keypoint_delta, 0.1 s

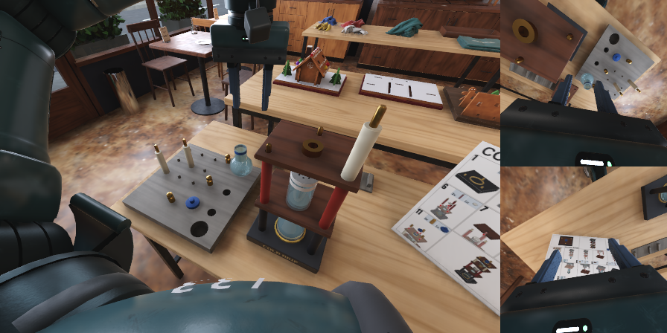R 451 169 36, -1 100 0, -78 -1 63, 88. L 1 178 352, 0 100 1, -99 0 14, 42. Base. Head 27 45. Camera 1273, 0 70 71, 100 0 0

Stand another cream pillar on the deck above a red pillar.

R500500500 L466530529500500500500500500 B500500500
